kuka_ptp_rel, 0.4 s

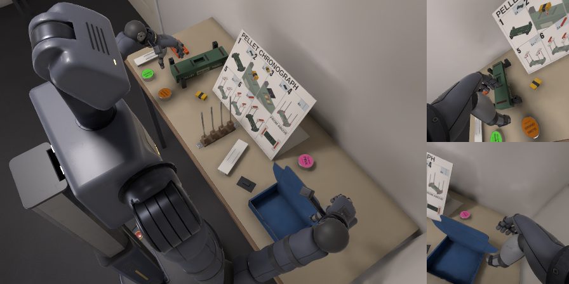R joints 5 17 27 119 42 -96 -1, 454 -336 230, 0 31 -95, 100 0 0, 66, tips 15 6 124, 21 87 126, 4 87 125, -12 88 122, -27 90 109. L joints -17 32 31 117 41 -75 -2, 399 465 176, 0 -1 -100, -99 -12 0, 75, tips 15 -2 125, 21 -91 125, 4 -91 125, -12 -93 122, -27 -94 107. Torso joints 886. Base. Camera 57 -456 1146, 24 45 -86, 84 -54 -4

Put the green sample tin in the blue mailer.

R: PTP_REL {A1 -0.73, A2 -0.39, A3 2.54, A4 -6.67, A5 3.87, A6 3.56, A7 -4.11}
R: GRIP(66.2)
L: PTP_REL {A1 -6.12, A2 0.32, A3 8.03, A4 -10.67, A5 8.11, A6 7.85, A7 -12.12}
L: GRIP(75.1)
